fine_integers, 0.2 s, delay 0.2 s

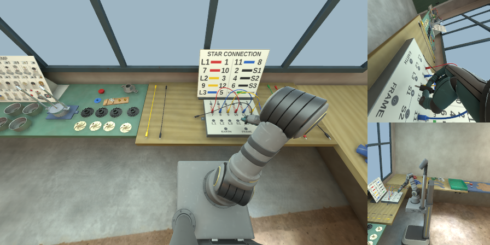R 379 -183 103, 50 -2 -87, 34 92 17, 3, tips 15 26 90, 16 45 92, 6 38 53. Base. Head 0 57. Camera 9 158 664, 54 0 -84, 0 -100 0
37893,-18307,10284,5178,25720,1052,260,1459,2595,9029,1613,4469,9193,553,3761,5254,0,0,0,-17,9995

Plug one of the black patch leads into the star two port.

42501,-22306,7533,4781,23604,-1623,0,1591,3541,8519,1878,3140,8250,547,3761,5312,-2,-2,-1,-35,9992
